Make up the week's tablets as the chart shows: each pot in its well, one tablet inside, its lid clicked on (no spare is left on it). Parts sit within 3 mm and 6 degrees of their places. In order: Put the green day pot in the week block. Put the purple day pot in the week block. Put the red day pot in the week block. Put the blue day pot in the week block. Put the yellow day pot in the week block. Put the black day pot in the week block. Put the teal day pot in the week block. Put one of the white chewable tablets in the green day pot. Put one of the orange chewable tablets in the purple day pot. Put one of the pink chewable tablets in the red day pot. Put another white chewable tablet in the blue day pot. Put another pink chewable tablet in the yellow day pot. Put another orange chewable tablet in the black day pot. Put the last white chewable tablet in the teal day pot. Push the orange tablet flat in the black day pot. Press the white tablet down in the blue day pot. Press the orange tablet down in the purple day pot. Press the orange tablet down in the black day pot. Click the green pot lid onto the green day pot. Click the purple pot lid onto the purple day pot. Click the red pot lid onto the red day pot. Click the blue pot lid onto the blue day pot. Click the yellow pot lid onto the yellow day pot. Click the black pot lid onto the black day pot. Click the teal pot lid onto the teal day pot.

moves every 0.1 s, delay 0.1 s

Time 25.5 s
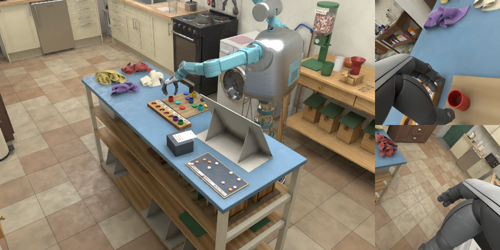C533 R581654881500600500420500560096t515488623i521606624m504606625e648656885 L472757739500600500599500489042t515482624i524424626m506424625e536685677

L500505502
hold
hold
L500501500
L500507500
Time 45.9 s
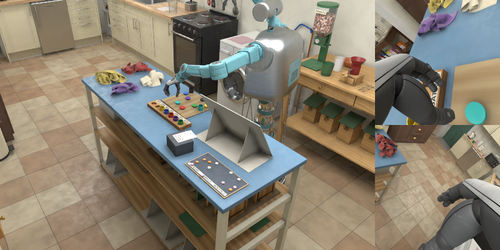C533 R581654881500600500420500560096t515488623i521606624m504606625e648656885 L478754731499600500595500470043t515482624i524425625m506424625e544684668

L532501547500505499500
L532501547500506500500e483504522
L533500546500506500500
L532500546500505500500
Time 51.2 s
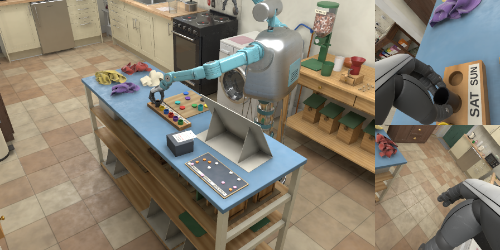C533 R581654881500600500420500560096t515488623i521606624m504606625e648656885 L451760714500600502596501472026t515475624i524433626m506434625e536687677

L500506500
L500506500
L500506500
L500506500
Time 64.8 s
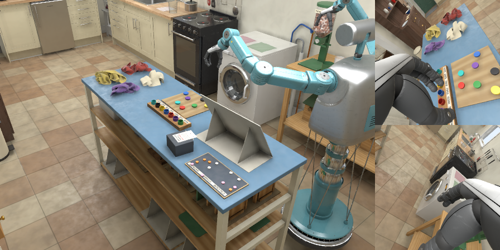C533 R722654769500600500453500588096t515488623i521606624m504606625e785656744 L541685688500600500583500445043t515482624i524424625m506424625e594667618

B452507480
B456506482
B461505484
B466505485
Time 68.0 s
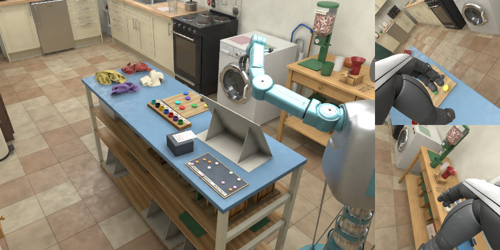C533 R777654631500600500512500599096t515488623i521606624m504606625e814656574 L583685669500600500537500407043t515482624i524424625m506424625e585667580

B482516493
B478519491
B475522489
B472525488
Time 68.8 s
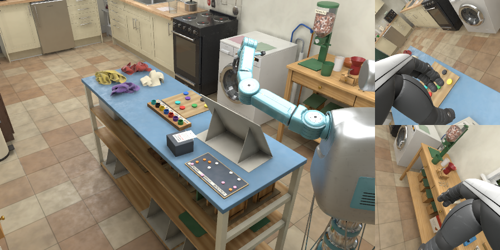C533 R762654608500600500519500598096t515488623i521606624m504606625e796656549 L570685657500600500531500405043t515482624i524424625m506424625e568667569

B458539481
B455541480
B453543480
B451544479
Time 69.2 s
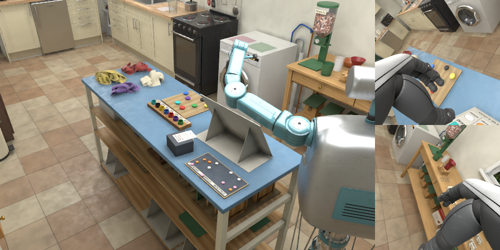C533 R748654588500600500524500597096t515488623i521606624m504606625e778656527 L559685648500600500525500403043t515482624i524424625m506424625e552667560

B450545478
B449547478
B448548478
B447548477
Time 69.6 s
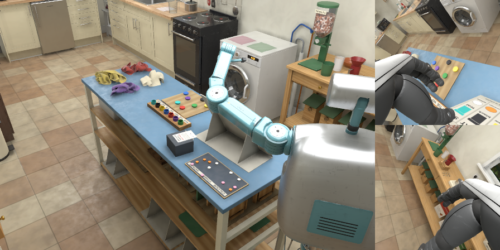C533 R729654565500600500531500595096t515488623i521606624m504606625e755656503 L545685638500600500519500402043t515482624i524424625m506424625e532667551

B446548477
B446549477
B447549477
B448548477
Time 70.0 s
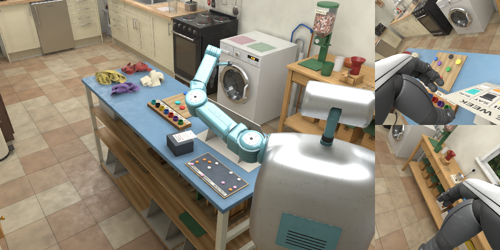C533 R708654543500600500537500593096t515488623i521606624m504606625e729656478 L529685629500600500512500401043t515482624i524424625m506424625e509667543

B449547477
B449546478
B451544479
B453543480
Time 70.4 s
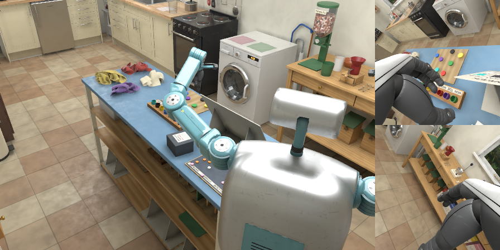C533 R685654522500600500544500590096t515488623i521606624m504606625e702656457 L513685621500600500504500400043t515482624i524424625m506424625e488667536

B455541480
B456539481
B459537482
B462534484
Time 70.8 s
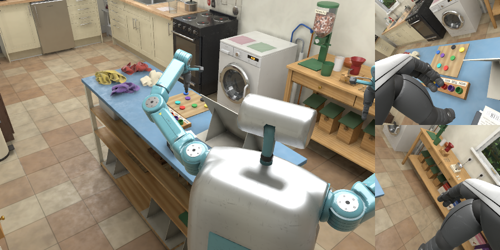C533 R664654506500600500549500587096t515488623i521606624m504606625e677656439 L499685615500600500498500400043t515482624i524424625m506424625e468667532

B465531485
B468529486
B471526487
B475522489
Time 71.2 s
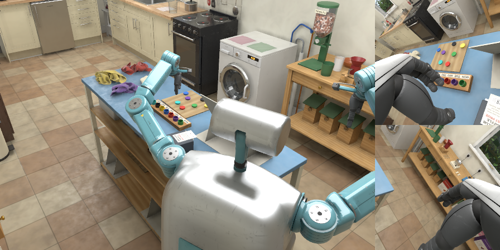C533 R647654494500600500554500584096t515488623i521606624m504606625e657656427 L487685611500600500493500400043t515482624i524424625m506424625e453667529

B479519491
B482516493
B486513494
B490509496
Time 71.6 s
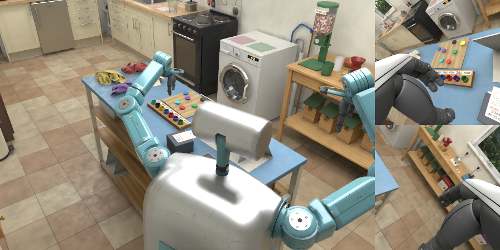C533 R637654487500600500556500583096t515488623i521606624m504606625e644656419 L480685608500600500491500400043t515482624i524424625m506424625e443667528

B494505497
hold
B500505497
B500512493
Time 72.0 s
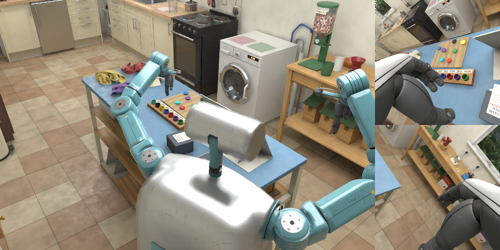C533 R633653485500600500557500582096t515488623i521606624m504606625e640656417 L478685608500600500490500401043t515482624i524424625m506424625e440667528

B500520487
B501528483
B501535478
B501542474
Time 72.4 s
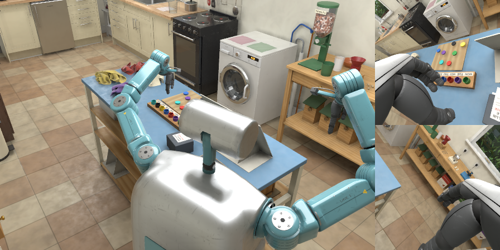C533 R629653485500600500560500580096t515488623i521606624m504606625e634656418 L479685614500600500486500401043t515482624i524424625m506424625e438667535

B502548470
B503553466
B503557463
B503561461
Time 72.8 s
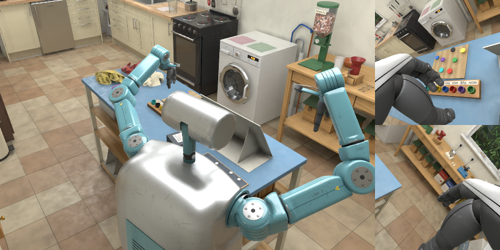C533 R619653487500600500567500574096t515488623i521606624m504606625e617656420 L480685629500600500477500403043t515482624i524424625m506424625e433667555

B503565459
B504567457
B504569456
B504569456
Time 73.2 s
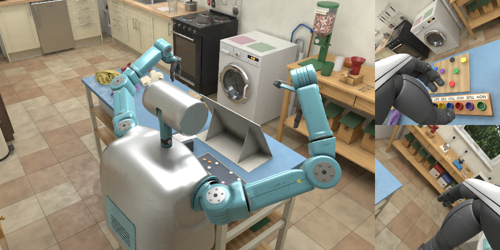C533 R604653492500600500576500565096t515488623i521606624m504606625e594656425 L485685650500600500465500406043t515482624i524424625m506424625e429667583

B504569457
B504567457
B504565458
B503562460
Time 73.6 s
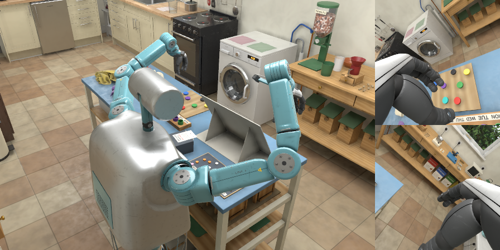C533 R590653499500600500584500554096t515488623i521606624m504606625e571656434 L493685672500600500452500412043t515482624i524424625m506424625e428667613

B503559463
B503554466
B502548469
B501542473
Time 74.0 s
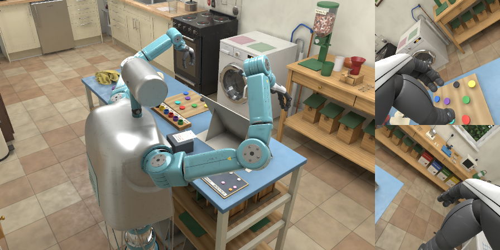C533 R578653507500600500590500544096t515488623i521606624m504606625e552656444 L503685690500600500442500418043t515482624i524424625m506424625e431667639

B501536477
B501529482
B501522486
B501514491
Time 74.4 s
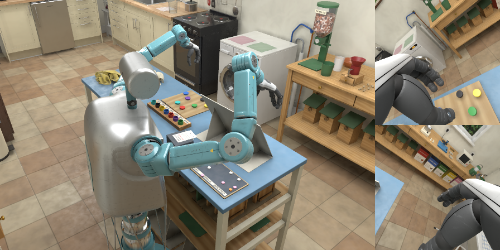C533 R572653512500600500593500537096t515488623i521606624m504606625e541656452 L510685700500600500437500423043t515482624i524424625m506424625e434667654

B500506496
hold
hold
hold
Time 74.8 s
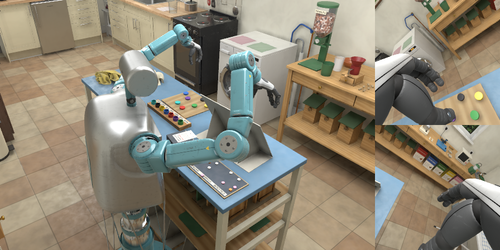C533 R571654513500600500593500536096t515488623i521606624m504606625e538656454 L512685702500600500435500424043t515482624i524424625m506424625e435667658

hold
hold
hold
hold
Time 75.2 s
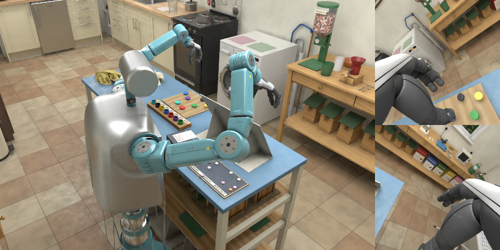C533 R571654513500600500593500536096t515488623i521606624m504606625e538656454 L512685702500600500435500424043t515482624i524424625m506424625e435667658

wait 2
Lt500502501i499497501m500503499
Lt499510502i497488502m499516491
Lt500520501i496480501m499528474
Lt500524499i495476498m500526462
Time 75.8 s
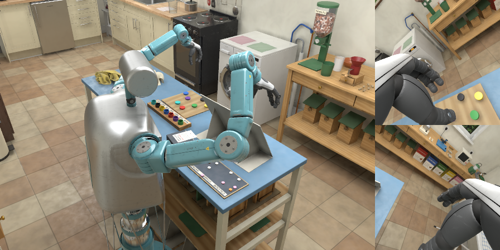C533 R571654513500600500593500536096t515488623i521606624m504606625e538656454 L512685702500600500435500424046t515485625i523419626m506429623e435667658

Lt501520497i494482497m501515465
Li495491497m501504479
Lm501503491
Lm500501494
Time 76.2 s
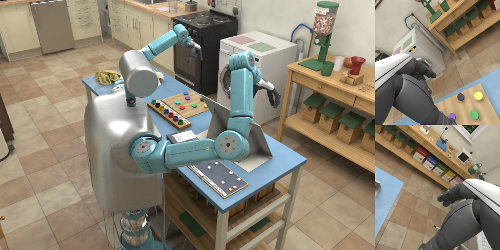C533 R571654513500600500593500536096t515488623i521606624m504606625e538656454 L512685702500600500435500424069t515510623i516396624m506456581e435667658

hold
hold
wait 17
L500500499t500498501i500499500
L498501492500501500500t500488501i500505500
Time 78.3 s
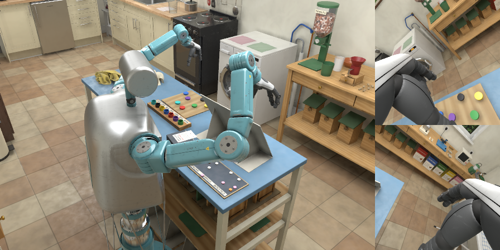C533 R571654513500600500593500536096t515488623i521606624m504606625e538656454 L512685702500600500435500424069t516512623i515399625m506457575e435667658

L495503483500502500500t500485501i500511500
L491506470500504500500t500486498i500512497
L488508458500505500500t500490493i500511491
L487510451500506500500t500488485i501512483
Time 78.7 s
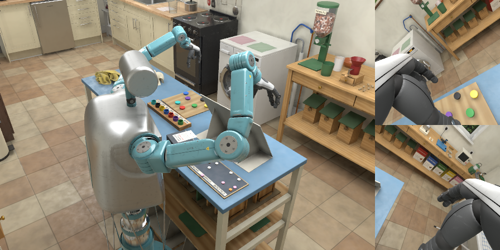C533 R571654513500600500593500536096t515488623i521606624m504606625e538656454 L510686695500600500433500426049t516497624i515410625m506457575e430669659

L488511449499507500500t500490485i501510485
L489513448499507501500t501490489i501509491
L490514447499507501500t501489495i501510498
L492516447499507500500t501490498i500505500
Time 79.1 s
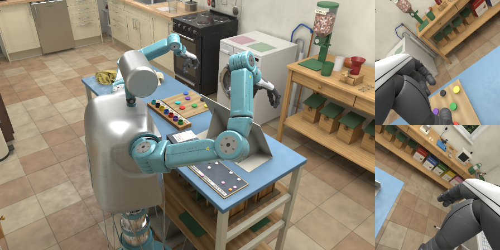C533 R571654513500600500593500536096t515488623i521606624m504606625e538656454 L505691674500600501426501432028t516484608i517424608m506457575e420673659

L494517448499506500500t500494499i500505500
L497520449499506501500t499500500i500501500
L500522450499507501500t500501499i501505498m500500498
L503524451499507500500t500502500i500503500m500500499e509498500
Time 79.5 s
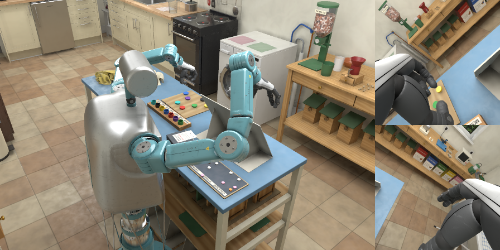C533 R570653513500600500593500536096t515488623i521606624m504606625e538656454 L502698651500600501420501440016t517475606i517431608m506457575e417675659

L506525452499506500500t501497500e516498501
L508527454499506500500t500498500i500501500e523499501
L511529455499506500500t501492498i501507497m500500498e530501500
L513530457499506500500t500498500i500501500m500500501e536503497
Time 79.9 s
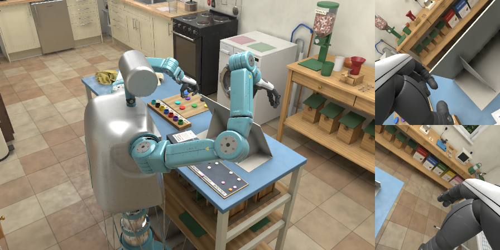C533 R570654513500600500593500536096t515488623i521606624m504606625e538656454 L505709631500600501415501447014t517474606i517434607m506457573e424674659

L515532458499506500500t500498500i500503500m500499500e541505495
L517533460500505500500t500502501i499497502m500500502e544506493
L519534461500505500500
L520534463499505500500m500500501
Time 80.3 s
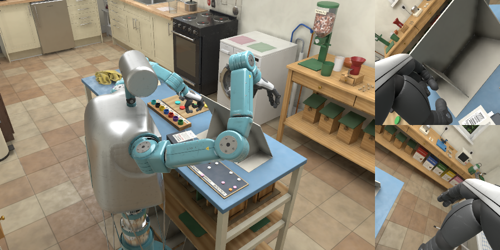C533 R570653513500600500593500536096t515488623i521606624m504606625e538656454 L511723613500600500411500454010t517471606i518436607m506456573e442676658

L521535464499505500500i500499500
L522535465500505499500
L523536466500505499500
L524536468500505500500e535519477
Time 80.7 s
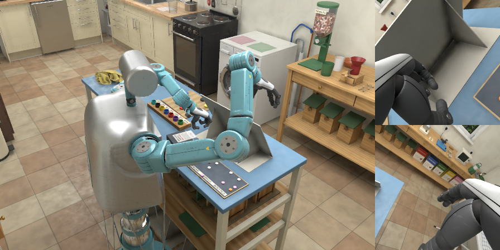C533 R571654513500600500593500536096t515488623i521606624m504606625e538656453 L521738597500600500408500461012t517472606i517434608m506457574e461683651

L524537469500504500500e532519475
L524537470500504499500e528521474
L524538471500504499500e524523473
L523538474500504499500e520523474
